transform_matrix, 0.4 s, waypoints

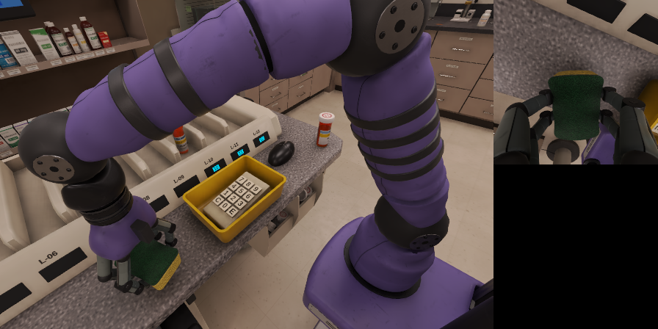R 352 393 1049, 0 -1 -100, 37 -93 0, 41, tips 18 -28 146, 18 29 146, -18 29 145, -18 -28 145. Camera 73 392 1430, 57 -51 -64, -70 -71 -6
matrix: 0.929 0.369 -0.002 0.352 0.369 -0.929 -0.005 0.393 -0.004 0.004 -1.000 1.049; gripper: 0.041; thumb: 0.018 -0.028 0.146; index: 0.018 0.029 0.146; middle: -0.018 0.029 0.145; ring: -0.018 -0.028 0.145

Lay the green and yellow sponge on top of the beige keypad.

matrix: 0.702 0.712 -0.023 0.356 0.711 -0.702 -0.048 0.344 -0.050 0.017 -0.999 1.120; gripper: 0.026; thumb: 0.018 -0.023 0.146; index: 0.018 0.025 0.146; middle: -0.018 0.026 0.146; ring: -0.018 -0.026 0.146
